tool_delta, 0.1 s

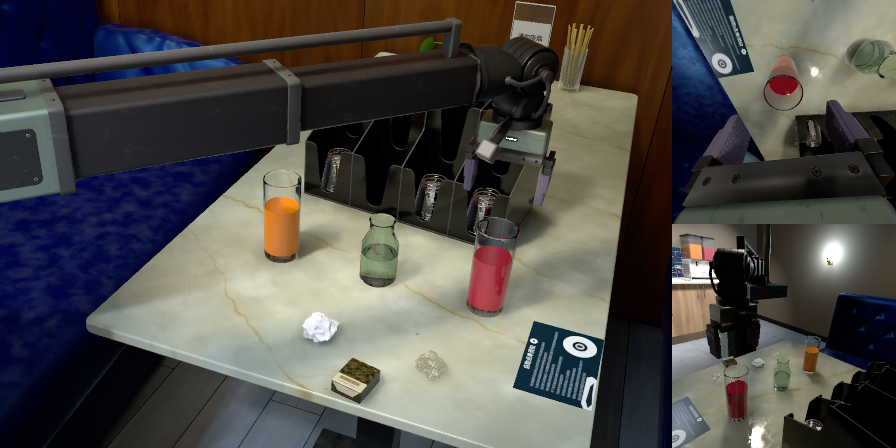R 275 529 1012, 0 100 0, -93 0 37, 94. Base. Camera 752, 2 51 86, 100 -5 0

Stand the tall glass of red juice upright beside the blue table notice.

R500500472 B500500500
